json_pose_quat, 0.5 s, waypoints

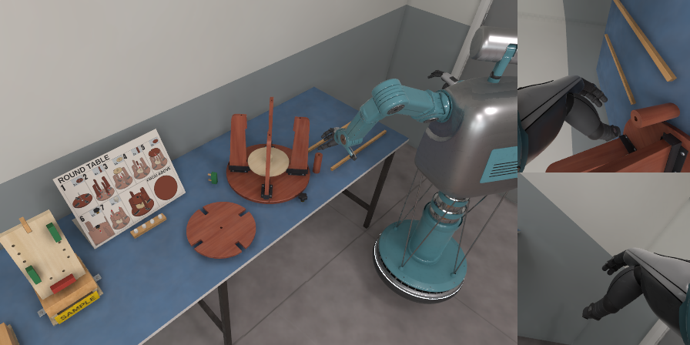R 618 -201 137, 63 23 -74, 73 17 67, 84, tips 15 -3 124, 21 96 126, 4 96 125. L 252 555 154, 41 54 -73, -82 58 -3, 56, tips 15 -11 124, 21 -82 126, 4 -82 125. Base. Camera -942 1115 1216, 70 -16 -70, -21 -98 2
{"right": {"position": [0.618, -0.201, 0.137], "rotation": [0.193, 0.568, 0.741, 0.301], "gripper": 0.084, "thumb": [0.015, -0.003, 0.124], "index": [0.021, 0.096, 0.126], "middle": [0.004, 0.096, 0.125]}, "left": {"position": [0.252, 0.555, 0.154], "rotation": [0.330, -0.433, 0.824, 0.157], "gripper": 0.056, "thumb": [0.015, -0.011, 0.124], "index": [0.021, -0.082, 0.126], "middle": [0.004, -0.082, 0.125]}, "base": [0.000, 0.000, 0.000]}

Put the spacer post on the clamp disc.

{"right": {"index": [0.021, 0.097, 0.126]}, "left": {"position": [0.222, 0.554, 0.104], "rotation": [0.325, -0.394, 0.846, 0.151], "index": [0.021, -0.083, 0.126]}}
